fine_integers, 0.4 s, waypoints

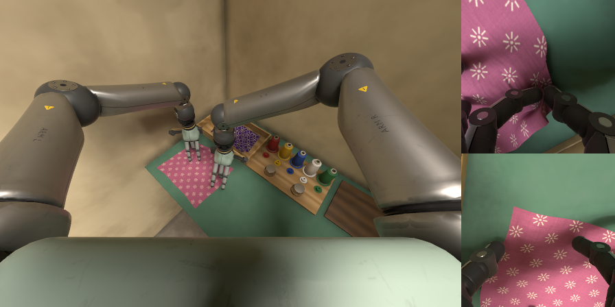R 465 27 837, -1 2 -100, -96 28 1, 67, tips 0 -43 145, 23 99 132, 0 42 147, -23 103 129. L 601 183 820, 0 0 -100, 100 6 0, 0, tips 0 13 144, 23 -78 145, 0 -3 143, -23 -78 145. Base. Head 0 56. Camera 124 1 1459, 56 0 -83, 0 -100 0
46508,2661,83746,-18809,25140,283,6736,0,-4324,14532,2303,9908,13238,0,4182,14665,-2303,10255,12900,60056,18256,81971,-21492,-22909,94,0,0,1298,14432,2303,-7786,14543,0,-298,14324,-2303,-7800,14512,0,0,0,8,9768

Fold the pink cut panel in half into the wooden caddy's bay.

47053,3261,82884,-21917,22468,213,6767,0,-4367,14533,2303,10225,12934,0,4151,14683,-2303,10267,12888,60042,18284,81902,-21490,-22908,98,0,0,-47,13798,2303,-7776,14550,0,1282,13500,-2303,-7830,14465,-4,14,0,6,9770
